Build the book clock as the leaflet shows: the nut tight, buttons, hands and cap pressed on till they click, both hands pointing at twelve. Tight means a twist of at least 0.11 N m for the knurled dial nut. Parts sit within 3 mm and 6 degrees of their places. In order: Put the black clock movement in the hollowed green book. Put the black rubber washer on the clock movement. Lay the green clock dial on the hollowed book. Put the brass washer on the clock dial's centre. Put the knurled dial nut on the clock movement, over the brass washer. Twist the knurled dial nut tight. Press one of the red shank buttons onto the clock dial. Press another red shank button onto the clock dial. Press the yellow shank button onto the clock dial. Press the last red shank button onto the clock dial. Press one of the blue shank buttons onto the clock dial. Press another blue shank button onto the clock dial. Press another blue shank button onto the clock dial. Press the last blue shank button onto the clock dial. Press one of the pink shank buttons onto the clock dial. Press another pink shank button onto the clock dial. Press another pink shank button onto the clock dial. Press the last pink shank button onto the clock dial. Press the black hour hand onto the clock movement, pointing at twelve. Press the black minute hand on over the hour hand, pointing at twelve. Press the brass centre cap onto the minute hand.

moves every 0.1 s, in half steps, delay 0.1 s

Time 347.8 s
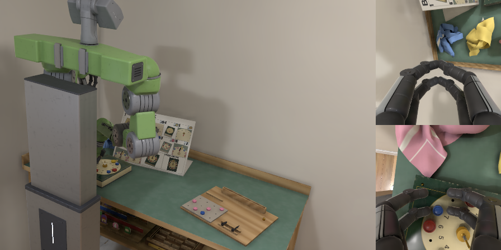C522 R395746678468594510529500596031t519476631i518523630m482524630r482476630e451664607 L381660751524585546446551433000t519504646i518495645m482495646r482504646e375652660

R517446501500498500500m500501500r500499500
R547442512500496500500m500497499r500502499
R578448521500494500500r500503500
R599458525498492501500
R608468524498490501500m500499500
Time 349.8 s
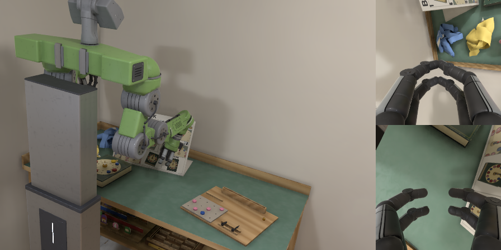C522 R494728669465594498494500600034t519475631i518525630m482525630r482475631e480657602 L381660751524585546446551433000t519504646i518495645m482495646r482504646e375652660

R582512419499488498500
R576514413499488498500
R571516409499488498500
R567516405499488498500
R563518402499488498500
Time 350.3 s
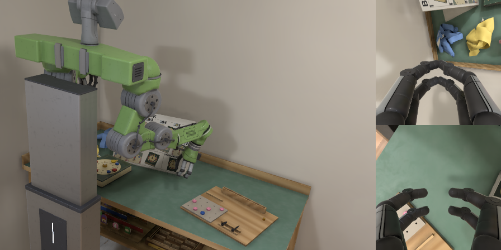C522 R514731647466594495484499599034t519475631i518525630m482525630r482475631e483659595 L381660751524585546446551433000t519504646i518495645m482495646r482504646e375652660

R556522399497490499500
R552524399497490499500
R548528397499490498500
R544532397499490498500
R536538404499490498500
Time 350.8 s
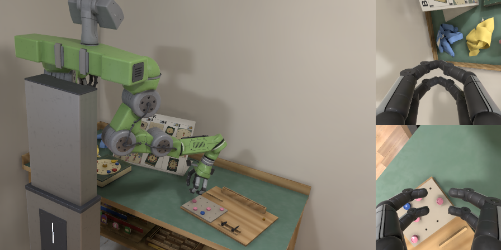C522 R529738621466594492475499597034t519475631i518525630m482525630r482475631e484664588 L382660751524585546446551433000t519504646i518495645m482495646r482504646e375652660

R529542415499492498500
R522542438499494498500
R513538462
R506524483
hold
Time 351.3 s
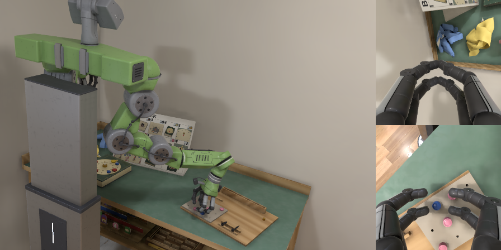C522 R534748605466594490470499595034t519475631i518525630m482525630r482475631e485669585 L382660751524585546446551433000t519504646i518495645m482495646r482504646e375652660

R499500498
hold
R499502498t500502500i500497500m500498500r500503500
R500512500t500508500i500492500m500492500r500509500
R500522500t500511500i500488500m500488500r500512500
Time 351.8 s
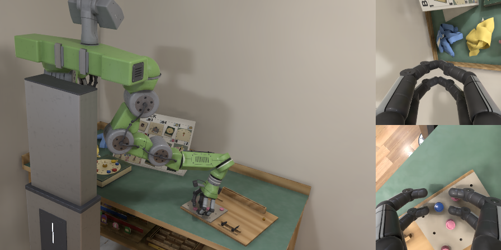C522 R535749604467594490470500595033t519475631i518524630m482525630r482476631e485670585 L381660751524585547446551433000t519504646i518495645m482495646r482504646e375652660

R499518498t500510499i500489500m500488500r500511499
R499510498t500507500i500495500m500495500r500506500
R499504498t500495499i500499499m500498499r500503498
Rt500499497i500492494m500489494r500512493
Rt500506493i500483488m500480487r500521486
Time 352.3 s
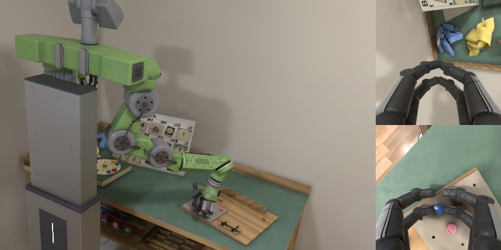C522 R535752605468594490470500595010t519487631i518513630m482516631r482485631e486671586 L381660751524585546446551433000t519504646i518495645m482495646r482504646e375652660

Rt500514491i500478484m500474482r500526481
Rt499510494i500485491
Rt499507496i500490494m500474483r500526482
Rt500506497r500526483
Ri500490493m500475484r500525483
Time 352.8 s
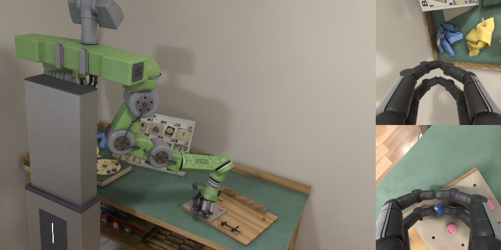C522 R535752605468594490470500595000t518490625i518502624m482516630r482485630e486671586 L381660751524585546446551433000t519504646i518495645m482495646r482504646e375652660

R499494498t500504498i500491494m500476485r500524484
R498486501i500492494m500478486r500523485
R493472511t500502499i500494495m500479487r500521487
R485464525i500495496m500480488r500520488
R472466551500502500500t500501500i500496497m500481490r500519489e492488510
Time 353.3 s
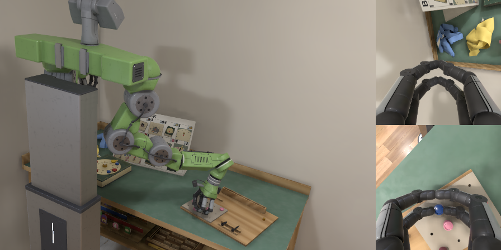C522 R533747607468594490470500595000t518490626i518502625m482516630r482485630e484669586 L382660751524585547446551433000t519504646i518495645m482495646r482504646e375652660

R461472575m500482489e490496515
R453476589501504502500m500482490r500518490
R447482594501504502500t500501499i500497498m500483490
R442484595501504502500r500517490
R439486592501504502500i500498498
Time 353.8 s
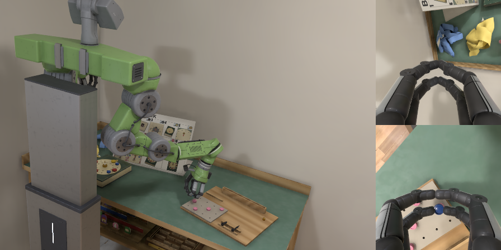C522 R522742628468594490472501596000t518489626i518502625m482516630r482485630e482667589 L382660751524585546446551433000t519504646i518495645m482495646r482504646e375652660

R436486592501506502500t500501500m500483491
R432488589
R428490587503504501500
R423490583503504501500
R421490579503506501500
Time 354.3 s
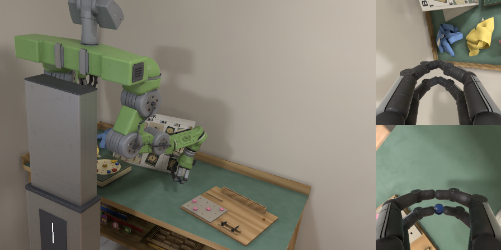C522 R503738654468594491476501597000t518489626i518502624m482516630r482486630e480663598 L381660751524585547446551433000t519504646i518495645m482495646r482504646e375652660

R418492577501506502500
R414492574
R411494569503504501500
R408494564504506502500
R406494561502506503500
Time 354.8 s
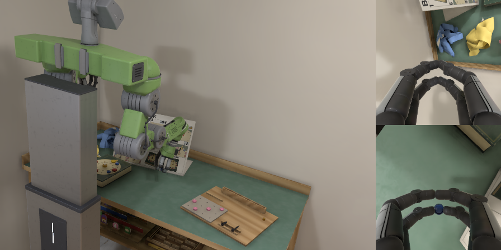C522 R479737673467594492480501598000t518489626i518502624m482516630r482486630e476662606 L381660751524585546446551433000t519504646i518495645m482495646r482504646e375652660

R403496555501506502500
R401496552
R398498547503504501500
R397498542503504501500
R394498537501506502500
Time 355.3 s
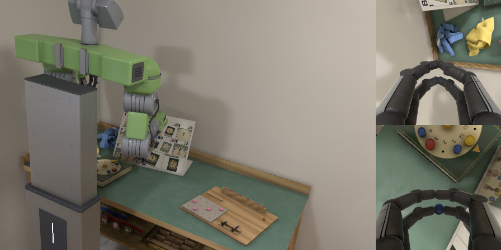C522 R453736687467594494483501599000t518489626i518502624m482516630r482486630e469661615 L381660751524585546446551433000t519504646i518495645m482495646r482504646e375652660

R392498534
R392502529503504501500
R393504527503504501500
R389504521501506502500
R392506518
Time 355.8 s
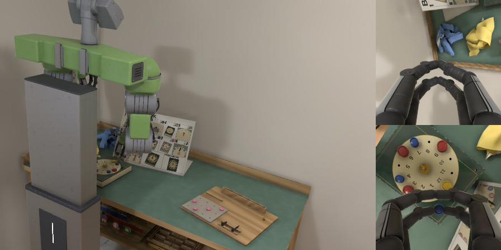C522 R424737695466594495487501599000t518489626i518502624m482516630r482486630e458660624 L381660751524585547446551433000t519504646i518495645m482495646r482504646e375652660

R398510512503504501500
R408512510
R429516505
R453518503501502502500
R477514500
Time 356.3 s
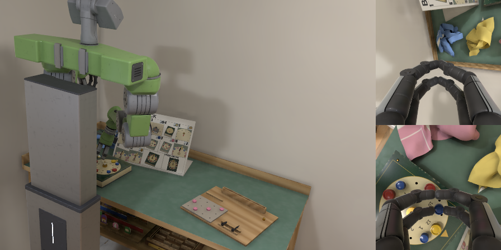C522 R403741698467594496489501599000t518489626i518502624m482516630r482486630e449659630 L381660751524585547446551433000t519504646i518495645m482495646r482504646e375652660

hold
Re505542485
Re505542485
hold
R501498497
Re503542486
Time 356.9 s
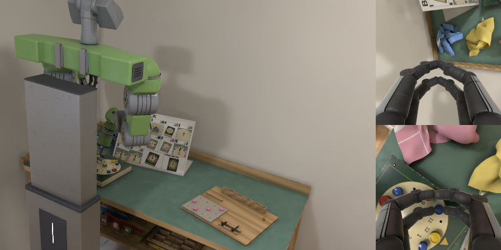C522 R402742698466594496490500599000t518489626i518502624m482516630r482486630e448659631 L381660751524585546446551433000t519504646i518495645m482495646r482504646e375652660

Re503542486
R502498496
Re503542486
Re503542486
Re505540488
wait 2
R500504496
R501510495
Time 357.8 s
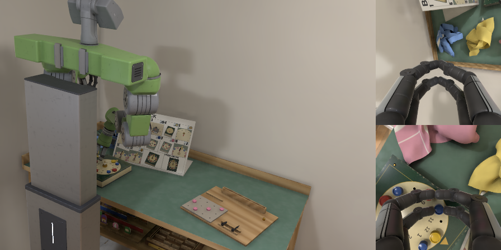C522 R402742698466594496490500599000t518489626i518502624m482516630r482486630e448660631 L381660751524585546446551433000t519504646i518495645m482495646r482504646e375652660

R502514496
R502516499
R501518497
R501516497
R500514496t500501499
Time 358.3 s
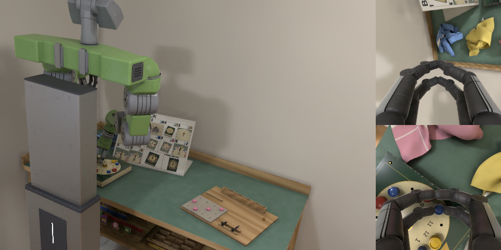C522 R402746698466594496490500599000t518489626i518502624m482516630r482485630e448661631 L381660751524585546446551433000t519504646i518495645m482495646r482504646e375652660

Rt500502499i500497498
Rm500483491r500519490
Ri500496498
Rt500502499i500496497m500482491
hold
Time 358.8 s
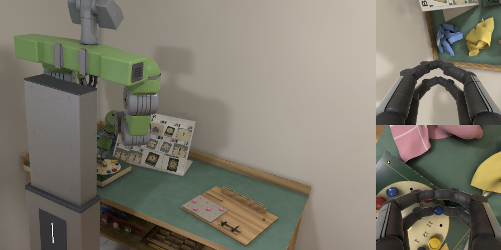C522 R402746698467594497490500599000t518489626i518502624m482515629r482484629e447661632 L381660751524585547446551433000t519504646i518495645m482495646r482504646e375652660

Rt500502500
R501508495t500501501i500499499m500485493r500517492
R501504495t500494502i500509503m500495498r500506497
R501502495t500488504i500520506m500506501r500494501
R500500496t500487504i500521505m500510501r500490501
R500496496m500511502r500489502
R501492495i500507501m500509502r500491502
